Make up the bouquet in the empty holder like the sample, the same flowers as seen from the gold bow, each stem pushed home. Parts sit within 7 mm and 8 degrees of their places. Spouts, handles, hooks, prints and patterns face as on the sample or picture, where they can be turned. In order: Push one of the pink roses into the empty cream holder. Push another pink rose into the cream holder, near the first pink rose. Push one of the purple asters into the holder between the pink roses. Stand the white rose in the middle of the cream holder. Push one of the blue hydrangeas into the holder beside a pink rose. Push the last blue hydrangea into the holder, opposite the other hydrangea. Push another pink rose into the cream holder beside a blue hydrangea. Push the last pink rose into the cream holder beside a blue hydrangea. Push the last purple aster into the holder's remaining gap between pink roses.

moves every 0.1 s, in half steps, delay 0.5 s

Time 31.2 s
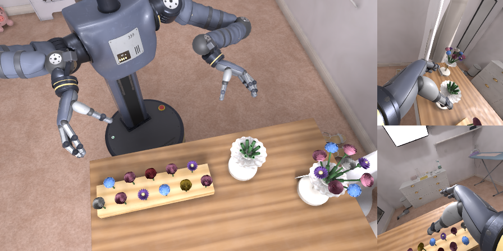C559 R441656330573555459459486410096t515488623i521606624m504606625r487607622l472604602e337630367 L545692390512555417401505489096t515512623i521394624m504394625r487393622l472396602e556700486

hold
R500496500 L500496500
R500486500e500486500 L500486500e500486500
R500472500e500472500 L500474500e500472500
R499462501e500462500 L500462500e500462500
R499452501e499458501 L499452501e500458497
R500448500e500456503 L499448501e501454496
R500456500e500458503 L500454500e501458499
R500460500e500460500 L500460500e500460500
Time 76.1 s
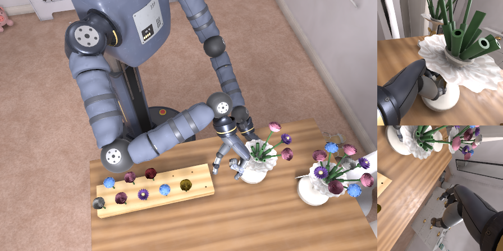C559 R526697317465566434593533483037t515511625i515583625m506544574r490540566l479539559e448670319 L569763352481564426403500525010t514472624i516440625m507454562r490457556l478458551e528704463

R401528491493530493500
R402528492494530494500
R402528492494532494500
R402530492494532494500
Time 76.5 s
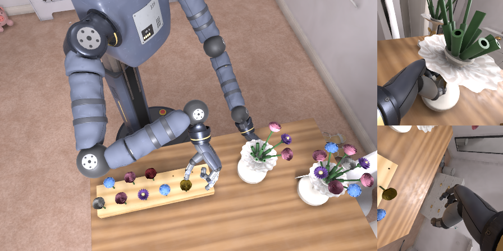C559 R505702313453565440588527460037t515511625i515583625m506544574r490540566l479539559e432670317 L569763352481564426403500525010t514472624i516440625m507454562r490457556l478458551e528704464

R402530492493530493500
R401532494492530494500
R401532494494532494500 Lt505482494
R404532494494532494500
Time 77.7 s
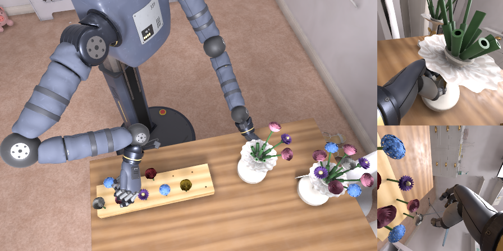C559 R439723308432567472542505410037t515511625i515583625m506544574r490540566l479539559e392653320 L569763352481564426403500525010t514472623i516440625m507454562r490457556l478458551e528704464

hold
hold
R501500501
hold
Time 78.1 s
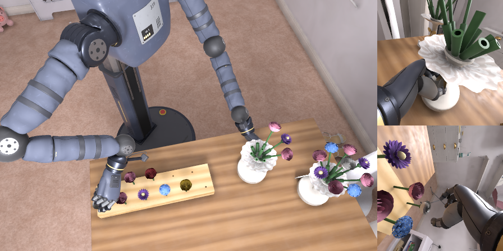C559 R424732306430569482525501403037t515511625i515583625m506544574r490540566l479539559e389650320 L569763352481564426403500525010t514472623i516440625m507454562r490457556l478458551e528704464

hold
R499520501t500503500i500496500
R499540501499500499500t500504500i500495500
R499542501i500495500
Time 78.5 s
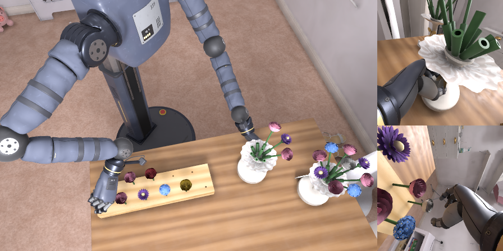C559 R422733306430569483523500403037t515511625i515583625m506544574r490540566l479539559e389650320 L569763352481564426403500525010t514472623i516440625m507454562r490457556l478458551e528704464

R500530500t500504500i500495500e508520500
R500516500t500504500i500495500
R500504500t500504500i500495500
Rt500505500i500495500
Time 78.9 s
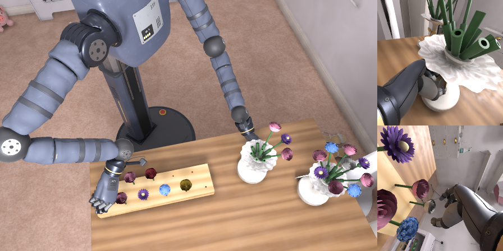C559 R422738306430569483523500403034t515513625i515579625m506544574r490540566l479539559e389653321 L569763352481564426403500525010t514472623i516440625m507454562r490457556l478458551e528704463

R499496501t500505500i500495500
R499478501t500501500i500497500
R499456501t500504499i500495499
R500430500t501509498i501491498m500500497r500500497l500500498
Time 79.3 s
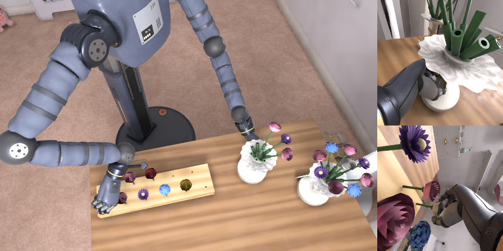C559 R422742306430569483523500403026t515517625i515574626m506544574r490540566l479539559e391656321 L569763352481564426403500525010t514472623i516440625m507454562r490457556l478458551e528704464

R503410500500498500500t501510498i501490498
R514400503500488500500t501511498i501490498m500500497r500500497l501500497
R530400504500480500500t500510498m500500497r500500497
R549410505501476501500m500500497r500500497l501500498
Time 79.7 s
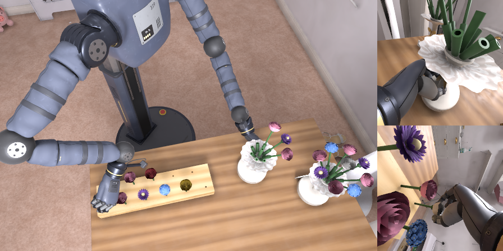C559 R422738306430570483524500403023t515519625i515571626m506544574r490540566l479539559e390653320 L569763352481564426403500525010t514472623i516440625m507454562r490457556l478458551e528704464

R565418503501474501500m500500497r500500497l500500498
R576428503500474500500
R581434502500474500500i501491498m500500497r500500497l500500498
R585440503500474500500
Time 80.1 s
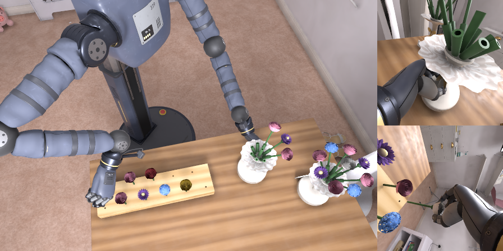C559 R426717306432570477532500405020t515522624i516569625m506544570r490540562l479539556e387637320 L569763352481564426403500525010t514472623i516440625m507454562r490457556l478458551e528704464

R586446505500476500500t501508499m500500497r500501498l500501498
R582452503500478500500
R576458503499478499500e550546488
R576460503499478499500m500501499r499501499l500501499e555522482
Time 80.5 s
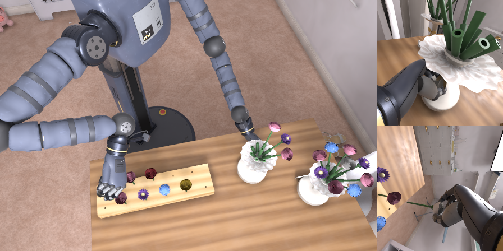C559 R442700306438570465550500413019t515522624i516569625m506544566r491540559l479539554e388639319 L569763352481564426403500525010t514472623i516440625m507454562r490457556l478458551e528704464

R579460503499478501500e562508478
R586458505499476501500e569508479
R592458505500476500500r500502499l500501499e574510484
R593458509501474499500e574516489
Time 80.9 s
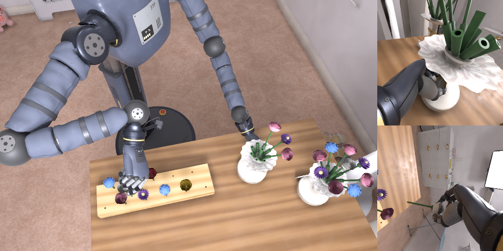C559 R461689307445570454564500423019t515523624i516568625m506544564r491541557l479540552e397651316 L570763352481564426403500525010t514472623i516440625m507454562r490457556l478458551e528704464

R593458512500474497500e575514494
R593458515499474499500
R593458518499474499500
R593460523500474500500
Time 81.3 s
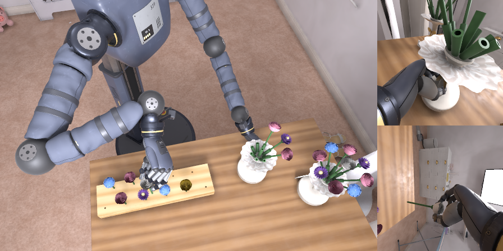C559 R480680307453569445577501436019t515523624i516568625m506545563r490542556l478542551e413653312 L569763352481564426403500525010t514472623i516440625m507454562r490457556l478458551e528704464

R593462529500474500500
R592466533499474499500
R590468537499474499500
R587470543500474500500
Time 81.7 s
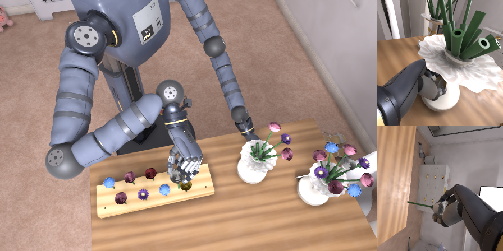C559 R502671310466570437588500452019t515523624i516568625m506545563r490543556l478542551e431656311 L569763352481564426403500525010t514472623i516440625m507454562r490457556l478458551e528704464

R586472550501474499500e569486519
R583476556500474497500e566484522
R580480561499474499500
R577486567500474500500
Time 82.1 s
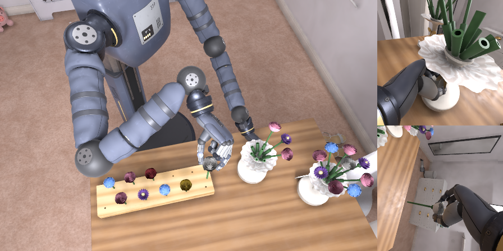C559 R523664316478569431595500470019t515523624i516568625m506545563r490543556l478542551e448655314 L570763352481564426403500525010t514472623i516440625m507454562r490457556l478458551e528704464

R576494571501474499500
R573508571500472497500
R569526567499472499500
R559548560500474500500
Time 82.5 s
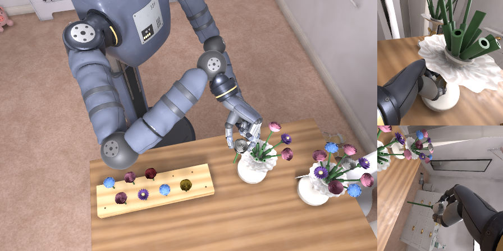C559 R542659328492569428599500489019t515523624i516568625m506545563r490543556l478542551e464652319 L569763352481564426403500525010t514472623i516440625m507454562r490457556l478458551e528704464

R548572548500474500500
R535586536501474499500
R520590520501476499500
R506582509500480500500
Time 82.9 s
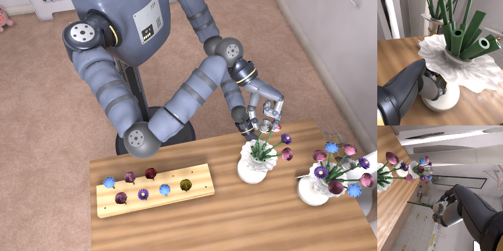C559 R559660343507569428600500509019t515523624i516568625m506545563r490543556l478542551e476653326 L570763352481564426403500525010t514472623i516440625m507454562r490457556l478458551e528704464

R500564503500486500500
R499542501
R499520501501498499500
hold
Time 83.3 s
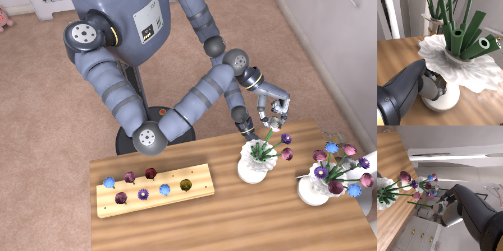C559 R568678352520570431596500528019t515523624i516568625m506545563r490543556l478542551e476662329 L570763352481564426403500525010t514472623i516440625m507454562r490457556l478458551e528704464

hold
hold
Lt506482495
R500500500
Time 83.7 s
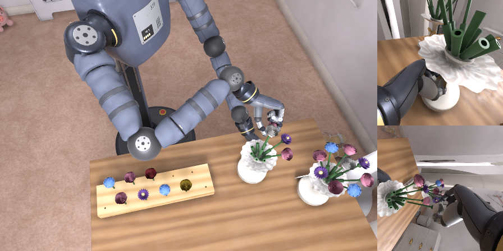C559 R569688352524570433594500534019t515523624i516568625m506545563r490543556l478542551e472667329 L570763352481564426403500525010t514472623i516440625m507454562r490457556l478458551e528704464

R500506500
R500510500
R500512500
R500512500
R499512501
R497508500
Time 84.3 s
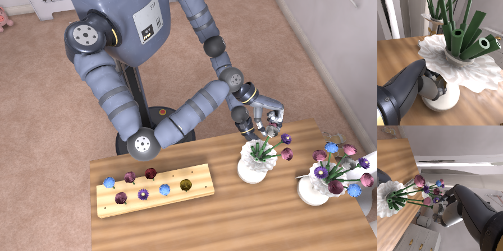C559 R569688352524570433594500534019t515523624i516568625m506545563r490543556l478542551e472668329 L570763352481564426403500525010t515472624i516440625m507454562r490457556l478458551e528704464

hold
hold
R499500501
hold
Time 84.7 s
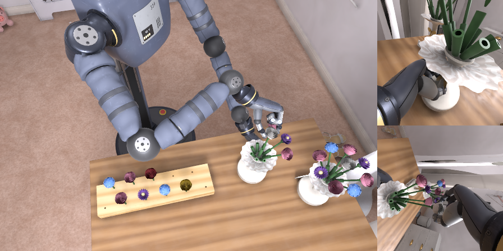C559 R569691352524570433594500534019t515523624i516568625m506545563r490543556l478542551e471669329 L570763352481564426403500525010t515472624i516441625m507454562r490457556l478458551e528704464

hold
R499502501499500499500
R499508501t501513497i502487496
R497516500500500497500t501518496i502482495
R497522500
R496526501t503519495i502482495
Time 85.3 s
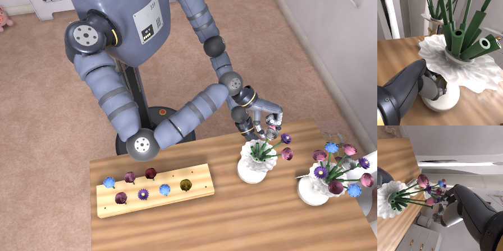C559 R569692352524570433594500534019t515523624i515568625m506545563r490543556l478542551e471669329 L570763352481564426403500525010t515472624i516441625m507454562r490457556l478458551e528704464

R497530500
R499530499
R499528499
R497524500
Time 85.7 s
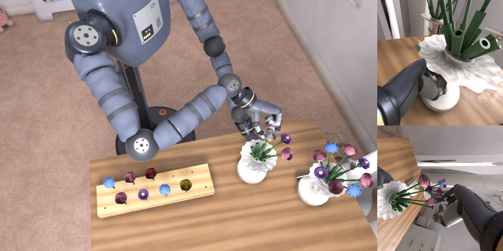C559 R569694352526569433594498534017t513524624i515567625m506545563r490543556l478542551e470671329 L569763352481564426403500525010t515472624i516440625m507454562r490457556l478458551e528704464

R499518501
R500512500
hold
hold
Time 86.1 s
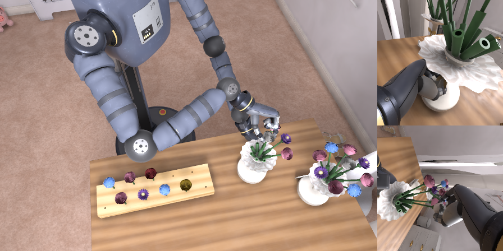C559 R569699352526569432594498534016t514525624i515567625m506545563r490543556l478542551e469673330 L569763352481564426403500525010t515472624i516441625m507454562r490457556l478458551e528704464

R497502500t502509499i501491498
R497498500t500499500i500499500
Rt500499500i500501500
R500496500t500498500i500502500
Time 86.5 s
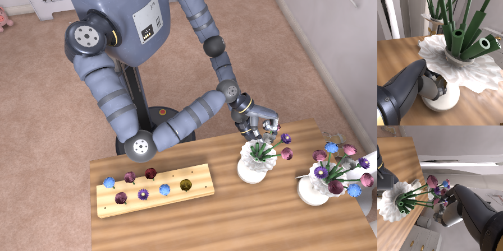C559 R569701352526569432594498534016t514525623i515567625m506545563r490543556l478542551e468674330 L569763352481564426403500525010t515472624i516441625m507454562r490457556l478458551e528704464

R500480500t500497500i500503500
R496462499t500493500i500508500m500499503r500499502l500499501
R480448494500504500500t501487500i501514500m500500506r500497503l501497503
R460448488500508500500t501491500i500510500m500500506r500498506l500499504
R434474478500512500500t501496500i500505500m500500506r500499504l500499503
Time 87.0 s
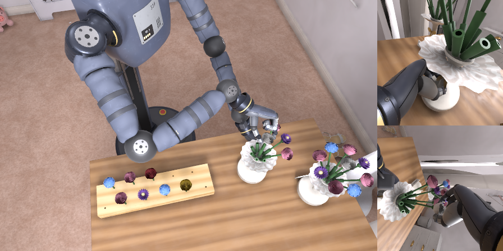C559 R568700352526569433594498534020t514522624i514570625m506545563r490543556l478542551e468674330 L570763352481564426403500525010t515472624i516441625m507454562r490457556l478458551e528704464

R411508470500516500500m500499505l501499505e438504468
R401530465500516500500m500499504r500500502
R403538467499516501500l501500504
R406542467499518501500r500500502l500500502
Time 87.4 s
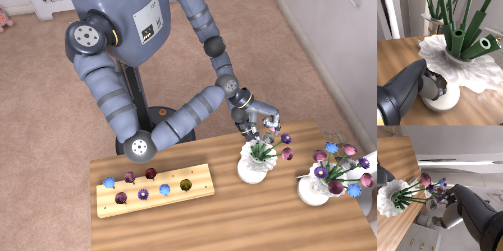C559 R564691351524569432595498531037t514511624i515582625m506544568r490540559l478540554e467670328 L570763352481564426403500525010t515472624i516441625m507454562r490457556l478458551e528704464

R407544468501518501500r500500502
R408546467501518501500r500500502 Lt504481494
R410546468499518501500r500500502
R410548468499516501500e421490491
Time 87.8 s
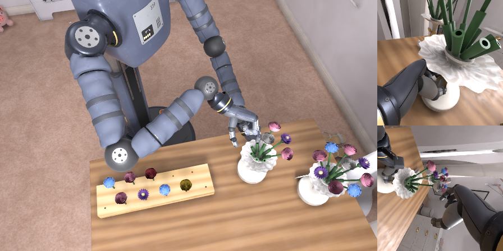C559 R544695343516569430598498520037t515511624i515583625m506543574r490540563l479539559e452672321 L570763352481564426403500525010t515472624i516441625m507454562r490457556l478458551e528704464

R410548468499516501500
R411550470500516500500
R411552470501518501500
R411552470500518503500
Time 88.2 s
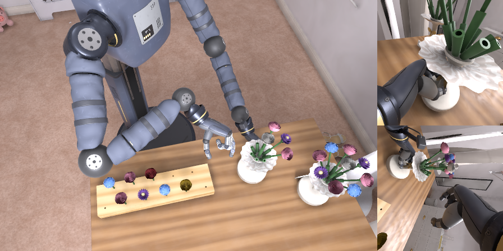C559 R523705336506569428600499507037t515511624i515583625m506543574r490540565l479539560e433674319 L569763352481564426403500525010t514472624i516440625m507454562r490457556l478458551e528704464

R414554470499516501500
R421554471500516500500
R429554474500514500500
R445546481499512501500
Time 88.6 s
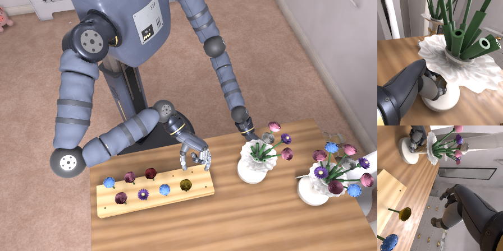C559 R503717328497570428600499494037t515511624i515583625m506543574r490540566l479539560e415671318 L569763352481564426403500525010t514472624i516440625m507454562r490457556l478458551e528704464

R463536488499508501500
R483520494500504500500
hold
hold
